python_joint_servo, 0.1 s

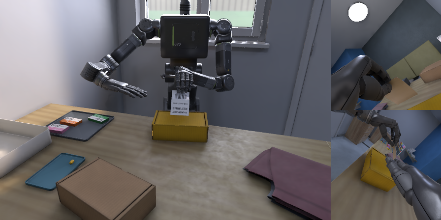R joints 38 42 -22 73 103 -80 -72, 510 -268 914, 10 36 -93, 24 89 38, 30, tips 55 104 74, 27 145 95, 4 153 102, -18 145 97, -40 123 85. L joints 26 5 -53 100 -58 -57 68, 542 -33 990, 85 -3 -53, -53 2 -85, 0, tips 15 -41 124, 21 -52 125, 4 -53 125, -13 -52 121, -27 -51 110. Torso joints 326. Base. Camera 1510 -53 1321, -92 -4 -40, -4 100 0
right.servo_j([0.665, 0.736, -0.377, 1.266, 1.792, -1.388, -1.257])
right.gripper.move(0.030)
right.move_thumb(0.055, 0.104, 0.074)
right.move_index(0.027, 0.145, 0.095)
right.move_middle(0.004, 0.153, 0.102)
right.move_ring(-0.018, 0.145, 0.097)
right.move_little(-0.040, 0.123, 0.085)
left.servo_j([0.456, 0.080, -0.927, 1.754, -1.018, -1.000, 1.193])
left.gripper.move(0.000)
left.move_thumb(0.015, -0.041, 0.124)
left.move_index(0.021, -0.052, 0.125)
left.move_middle(0.004, -0.053, 0.125)
left.move_ring(-0.013, -0.052, 0.121)
left.move_little(-0.027, -0.051, 0.110)
torso.move(0.326)
base.move(0.000, 0.000, 0.000)

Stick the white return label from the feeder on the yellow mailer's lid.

right.servo_j([0.693, 0.685, -0.405, 1.226, 1.759, -1.366, -1.264])
right.move_middle(0.005, 0.153, 0.102)
left.servo_j([0.442, 0.060, -0.929, 1.651, -1.108, -0.978, 1.297])
left.move_thumb(0.014, -0.048, 0.121)
left.move_index(0.021, -0.048, 0.123)
left.move_middle(0.004, -0.051, 0.124)
